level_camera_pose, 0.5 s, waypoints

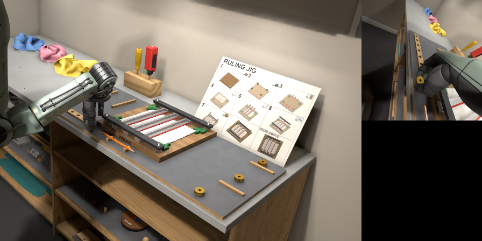R -254 614 1208, -1 100 1, -31 -2 95, 22, tips 20 33 149, 31 74 150, 8 75 150, -13 48 79. Base. Camera 1406, 5 42 91, 99 -12 0
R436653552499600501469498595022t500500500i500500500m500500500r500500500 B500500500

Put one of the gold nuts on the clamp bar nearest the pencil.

R439642553500600502469498595007t501509497i499495499m499496499r500500494
